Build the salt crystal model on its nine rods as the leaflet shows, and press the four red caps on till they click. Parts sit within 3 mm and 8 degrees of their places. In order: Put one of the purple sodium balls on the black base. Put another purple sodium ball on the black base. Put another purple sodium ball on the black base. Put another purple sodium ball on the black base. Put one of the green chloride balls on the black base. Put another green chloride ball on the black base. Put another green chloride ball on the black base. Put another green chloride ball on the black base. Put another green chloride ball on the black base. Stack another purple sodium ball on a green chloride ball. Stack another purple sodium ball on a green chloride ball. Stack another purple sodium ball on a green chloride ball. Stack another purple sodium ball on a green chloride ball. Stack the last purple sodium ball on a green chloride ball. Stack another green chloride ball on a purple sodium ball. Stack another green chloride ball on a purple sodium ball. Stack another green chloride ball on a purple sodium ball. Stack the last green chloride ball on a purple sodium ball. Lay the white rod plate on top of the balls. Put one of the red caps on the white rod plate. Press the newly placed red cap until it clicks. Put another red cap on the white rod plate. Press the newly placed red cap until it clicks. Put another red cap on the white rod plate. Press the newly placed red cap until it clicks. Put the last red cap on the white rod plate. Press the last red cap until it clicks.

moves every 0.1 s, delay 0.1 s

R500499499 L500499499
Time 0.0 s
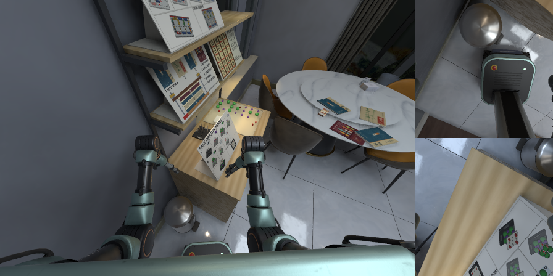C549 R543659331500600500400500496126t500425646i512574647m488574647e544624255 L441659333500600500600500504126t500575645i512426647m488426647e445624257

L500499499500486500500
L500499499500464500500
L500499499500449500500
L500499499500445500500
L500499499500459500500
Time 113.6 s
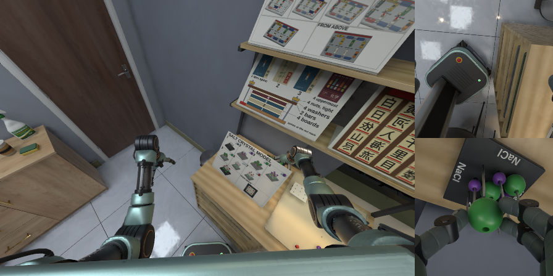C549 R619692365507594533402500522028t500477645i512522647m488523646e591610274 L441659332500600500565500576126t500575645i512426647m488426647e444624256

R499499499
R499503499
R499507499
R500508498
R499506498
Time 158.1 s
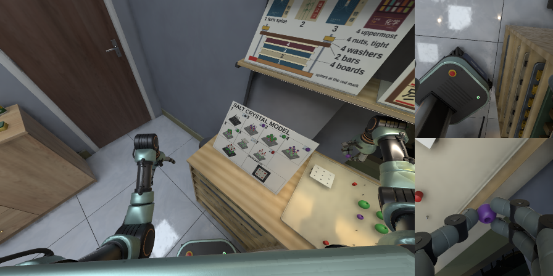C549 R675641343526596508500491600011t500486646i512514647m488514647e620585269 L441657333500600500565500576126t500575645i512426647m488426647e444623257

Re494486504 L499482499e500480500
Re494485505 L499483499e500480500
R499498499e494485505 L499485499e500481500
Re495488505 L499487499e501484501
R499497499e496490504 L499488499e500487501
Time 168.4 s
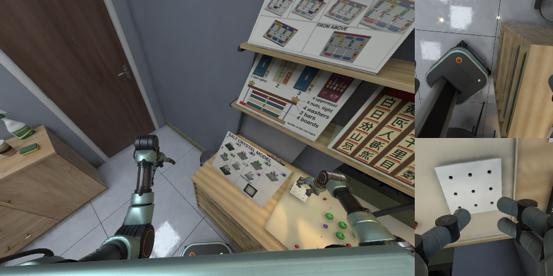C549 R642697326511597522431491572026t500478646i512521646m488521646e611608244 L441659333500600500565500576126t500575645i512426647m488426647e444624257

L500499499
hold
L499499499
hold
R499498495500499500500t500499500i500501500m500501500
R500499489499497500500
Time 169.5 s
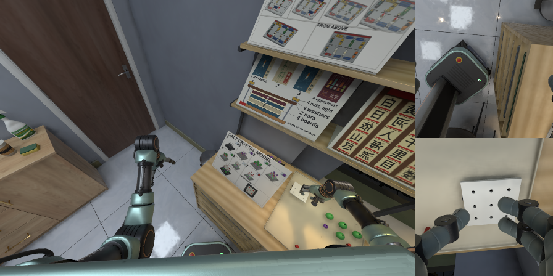C549 R643698313509597521425493566028t500477646i512522646m488522647e616603233 L441659332500600500565500576126t500575645i512426647m488426647e444624256

R502504445499489501500t500499500i500501500m500501500
R502505445499489501500t500498500i500502500m500501500
R503505447499490501500m500501500
R504505445499490500500m500501500
R505504446499490500500m500501500
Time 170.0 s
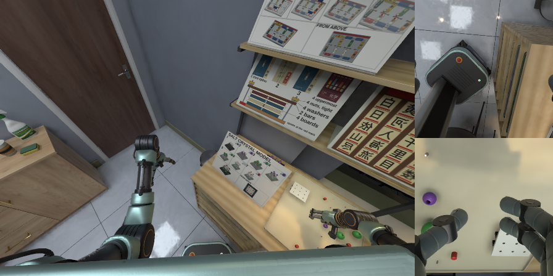C549 R644701284504598521414493550032t500475646i512524647m488524647e625587217 L441659333500600500565500576126t500575645i512426647m488426647e444624257

R506504446499489500500t500499500i500501500m500502500
R507505445499489500500
R508505446499490500500
R510505447499490500500
R511505446499491500500t500499500i500501500
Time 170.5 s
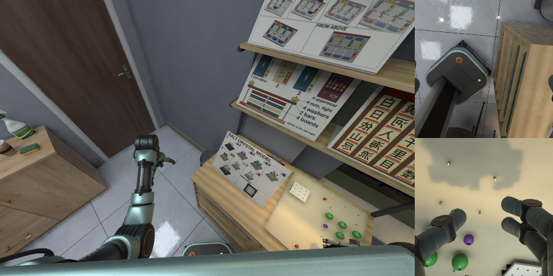C549 R648704254500598520405494532035t500474646i512525647m488526647e627577209 L441659333500600500565500576126t500575645i512426647m488426647e444624257

R511505446499493500500
R509505452499495500500
R508506458
R506508470500498500500
R503511482
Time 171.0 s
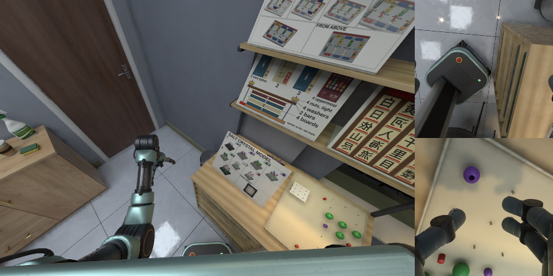C549 R653708228498598518403494522036t500473646i512526647m488526647e623579201 L441659333500600500565500576126t500575645i512426647m488426647e444624258

R501510491
hold
hold
hold
R499499499
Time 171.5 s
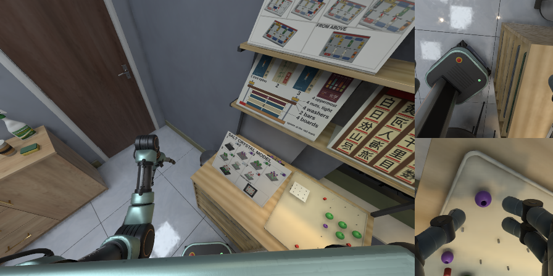C549 R654712223497598518402493520036t500473646i512526647m488526647e619584200 L441659333500600500565500576126t500575645i512426647m488426647e444624257

R499502499
R499506499
R500509499t500503500i500499500m500499500
R500512500t500506498i500496499m500496499
R499512500t500505500i500495500m500495500
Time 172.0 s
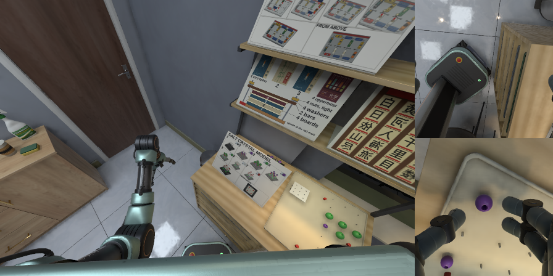C549 R655714223497598518402494520035t500473646i512526647m488526647e618588201 L441659333500600500565500576126t500575645i512426647m488426647e444624257

R499511500t500502500i500499500m500499500
R499507499t500504499i500498499m500498499
Rt500501500i500499500m500499500
Rt500504499i500497500m500497500
Rt500502501i500498501m500498501
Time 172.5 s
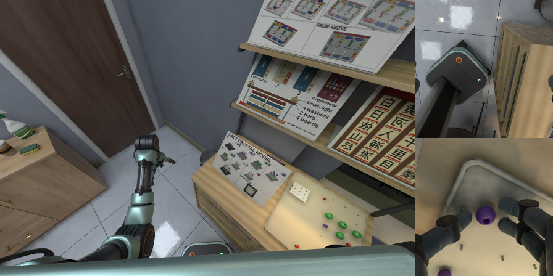C549 R654719223497598518402493520024t500480645i512521646m488521646e614595204 L441659333500600500565500576126t500575645i512426647m488426647e444624257

Rt500504501i500496501m500496501
Ri500496500m500496500
Rt500505500i500494500m500494500
Rt500506500i500494500m500494500
Rt500506500i500495500m500495500
Rt500502499i500499499m500498499
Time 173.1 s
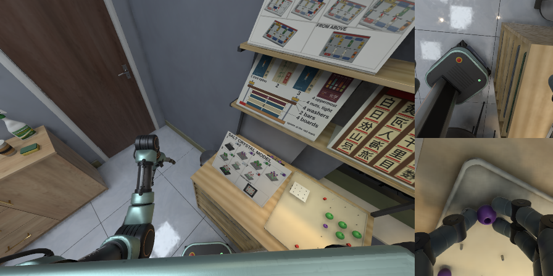C549 R654719223497598518402494520013t500485646i512515647m488515647e614594204 L441659333500600500565500576126t500575645i512426647m488426647e444624257

Rt500505497i500497498m500496498
Ri500496498
Rt500506498m500495499
hold
hold
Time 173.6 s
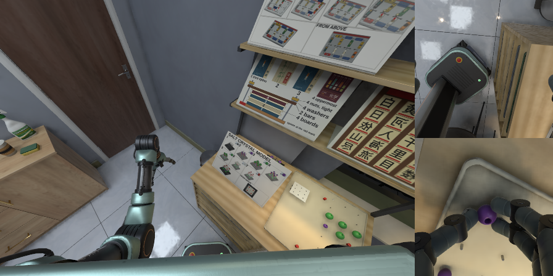C549 R654719223497598518402494520012t500486645i512515647m488515647e614594204 L441659333500600500565500576126t500575645i512426647m488426647e444624257

R499497500
R499494500
R499493499
R499491499
R499484500
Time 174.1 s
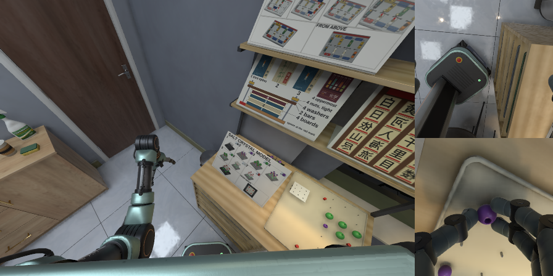C549 R654718223497598518402494520012t500486646i512515647m488515647e615592203 L441659333500600500565500576126t500575645i512426647m488426647e444624257

R499477502
R498476512
R496479525
R494485539
R493490549
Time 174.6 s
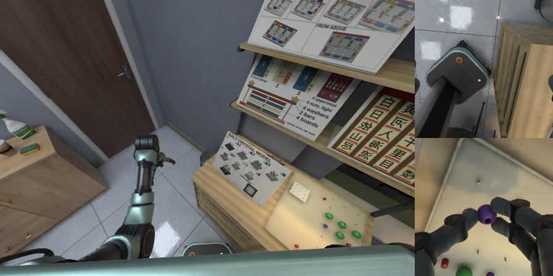C549 R654708229498598518402494520011t500486646i512515647m488515647e623579202 L441659333500600500565500576126t500575645i512426647m488426647e444624258

R492492553
R492493554
R491493553
R491493552
R491492552
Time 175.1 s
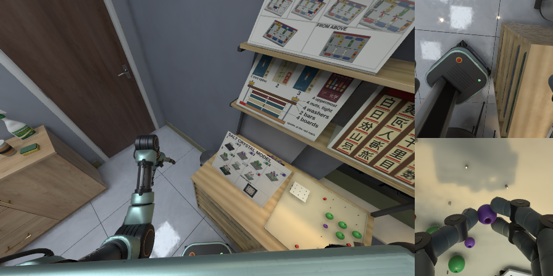C549 R650704257497598518402494520011t500486646i512515647m488515647e628578211 L441659333500600500565500576126t500575645i512426647m488426647e444624257

R490492551
R489493552
R488493552
R488493551
R488493551
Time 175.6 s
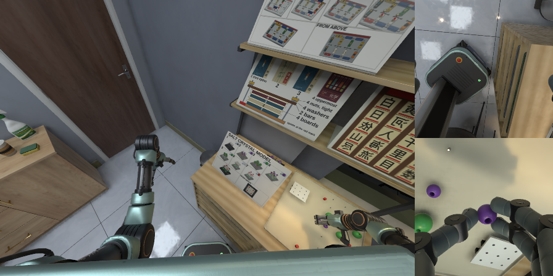C549 R645700286497598518402494520011t500486646i512515647m488515647e625589221 L441659333500600500565500576126t500575645i512426647m488426647e444624257

R489493545
R490494538m500495497
R493496526
R495497517501500499500
R497497508
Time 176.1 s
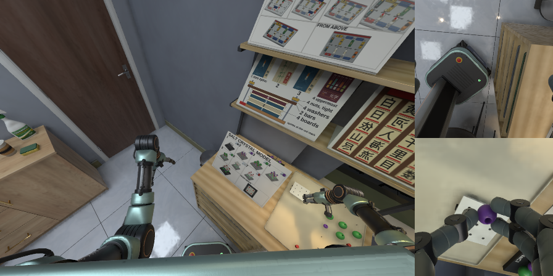C549 R640698308497598518402493520011t500486646i512515647m488514647e618600233 L441659333500600500565500576126t500575645i512426647m488426647e444624257

hold
R499498498500500500500
hold
hold
L499501499
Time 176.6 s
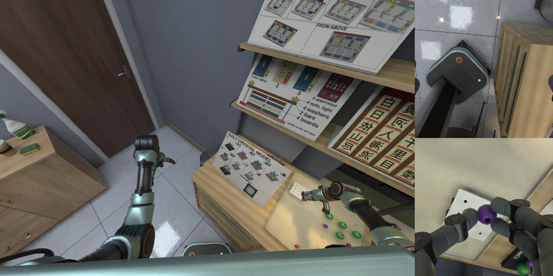C549 R640697311498598518402494521011t500486646i512515647m488514646e617601234 L441659333500600500565500576126t500575645i512426647m488426647e444624257

Re503502499 L499505499e500505501
R499498499e507503497 L499509499e500510501
Re509503496 L499512499e500514501
Re511503496 L499514499e500516501
Re512503496 L499517499e500518501
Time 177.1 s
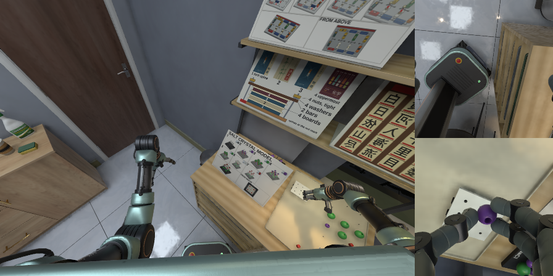C549 R640693311498598518402494521011t500486646i512515647m488514646e620598233 L441659333500600500565500576126t500575645i512426647m488426647e444623257

Re513502497 L499518499e500519501
Re513500498 L499518499e500519501
Re512499499 L499517499e500519501
Re511498500 L499516499e500517501
R499499499e509498501 L499514499e500515500
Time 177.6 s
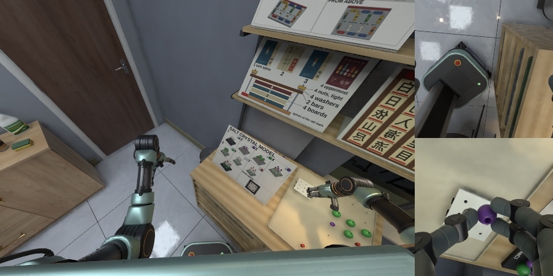C549 R640682311498598518402494521011t500486646i512515647m488514646e627587231 L441659333500600500565500576126t500575645i512426647m488426647e444623257

Re507498501 L499512499e500513500
R499499499 L499509498e500509500
L499504499e500505500
hold
hold
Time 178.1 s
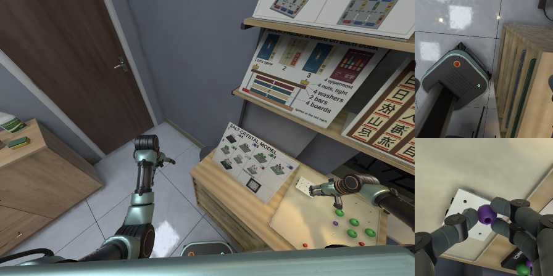C549 R640677311498598518402494521011t500486646i512515647m488514646e631581231 L441658333500600500565500576126t500575645i512426647m488426647e444624257

hold
R498499505m500496499
R496498513
R493497523
R490496532
R486495542
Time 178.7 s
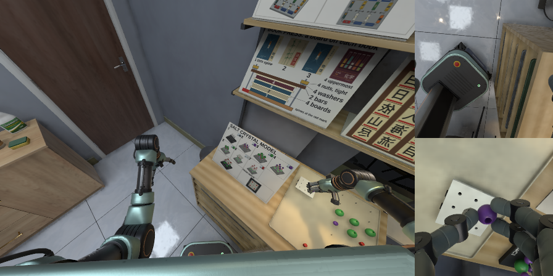C549 R639677317498598518402494521011t500486646i512515647m488515647e627588234 L441659333500600500565500576126t500575645i512426647m488426647e444624257

R483494547
R479494549
R477495549
R475495547
R473496545
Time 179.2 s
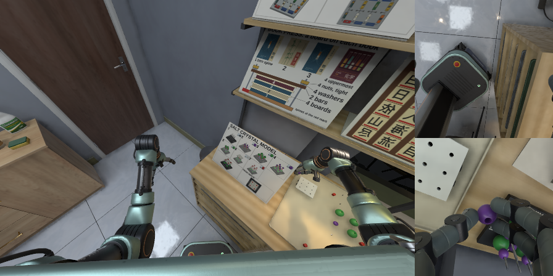C549 R629675342497598518402493520011t500486646i512515647m488515647e611605255 L441659333500600500565500576126t500575645i512426647m488426647e444624257

R471496545
R470497544
R471497540
R474497536
R481498526 L499499498
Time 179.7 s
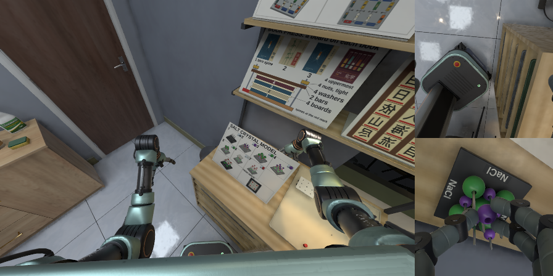C549 R614674367497598518402494520011t500486646i512515647m488515647e593604280 L441659333500600500565500576126t500575645i512426647m488426647e445624256

R487499517
R493499507500501500500
hold
hold
hold
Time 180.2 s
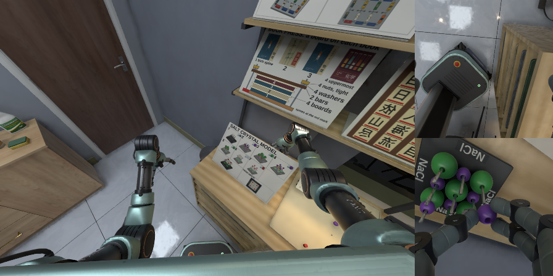C549 R608674375498598518402494521011t500486646i512515647m488515647e587599290 L441659332500600500565500576126t500575645i512426647m488426647e445624256

hold
R500503499
R500506499
R499506499
R499506499
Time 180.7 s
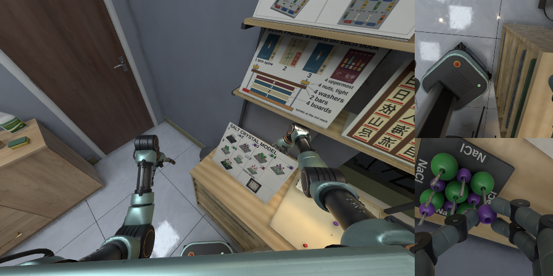C549 R609676376497598518402494521011t500486646i512515647m488515647e587598291 L441659332500600500565500576126t500575645i512426647m488426647e444624256

R500507499
R500507499
R499508498
R499507498
R499504498
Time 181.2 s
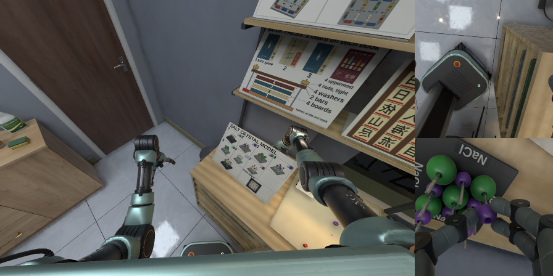C549 R609680376497598518402494521011t500486646i512515647m488514646e585594295 L441658332500600500565500576126t500575645i512426647m488426647e445624256

Rt500504498i500497499m500497499
Rt500501500i500499500m500499500
R499498498t500499500i500501500m500501500
Rt500498500i500502500m500502500
Rt500497500i500504500m500504500
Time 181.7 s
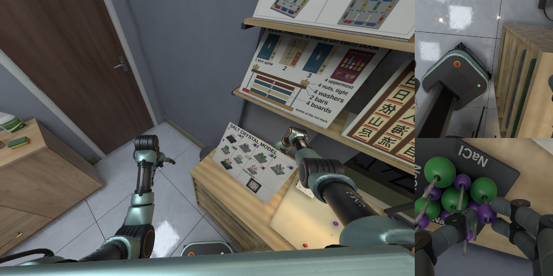C549 R609682376498598518402494521013t500486646i512515647m488515647e585593296 L441659332500600500565500576126t500575645i512426647m488426647e445624256

Rt500496500i500505500m500505500
Rt500496500i500503500m500503500
Rt500497500i500501500m500501500
R499497498i500499500
R499489498
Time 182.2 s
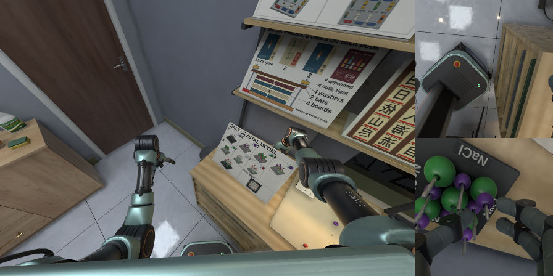C549 R609682376498598518402494521022t500481646i512520647m488520647e585593296 L441659332500600500565500576126t500575645i512426647m488426647e444624256

R500481496
R506480486
R513483475
R521490464500499500500
R526496457500497500500t500499500i500501500m500501500
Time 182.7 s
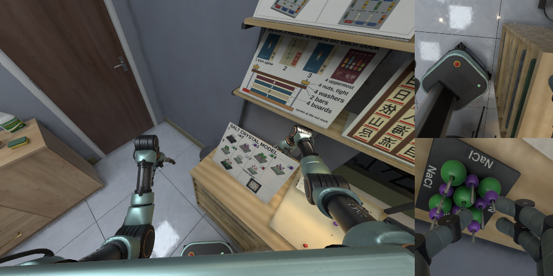C549 R612675371498598518402494521022t500480646i512519647m488520647e590602285 L441659332500600500565500576126t500575645i512426647m488426647e445624256

R527499453499496500500
R528500452499496500500t500498500i500502500
R527502453499496501500m500501500
R528503453499495501500i500502500m500501500
R529504453498495500500m500501500
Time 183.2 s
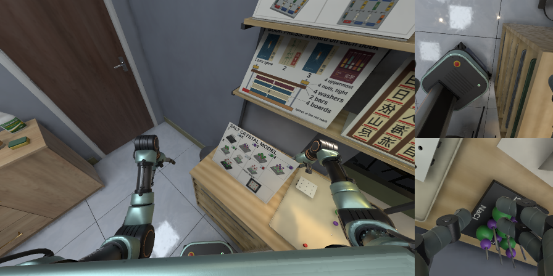C549 R626675347497599517401495515025t500478646i512520647m488520647e607606260 L441658332500600500565500576126t500575645i512426647m488426647e444624257

R528504453498496500500t500498500i500502500m500502500
R527505453499496500500
R528505452499495500500m500502500
R528505454499495500500
R528506454499495500500t500499500i500501500
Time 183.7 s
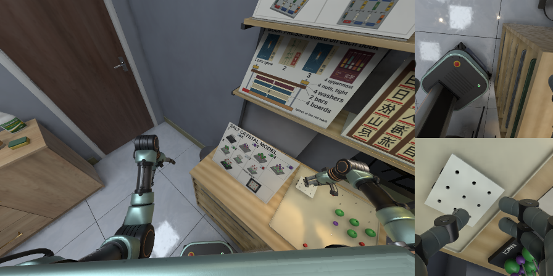C549 R642678321496599514400495506029t500476646i512523647m488523647e623594240 L441659333500600500565500576126t500575645i512426647m488426647e444624257

R528507453499496499500
R527506453499496499500t500498500i500502500m500501500
R526506452499495500500
R525505452499495500500m500502500
R524505450498496500500
